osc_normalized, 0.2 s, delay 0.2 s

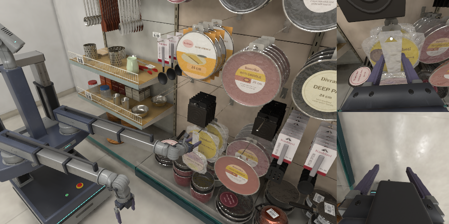R 755 23 495, 0 0 -100, 0 -100 0, 80. L 823 553 663, 0 96 -29, 100 0 0, 45. Camera 1314 -342 1517, -52 66 -54, 79 62 0

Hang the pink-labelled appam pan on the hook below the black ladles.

[0.000, 0.000, 0.000, 0.000, 0.000, 0.000, -1.00, -0.147, -0.079, -0.005, 0.000, 0.000, 0.000, 0.13]
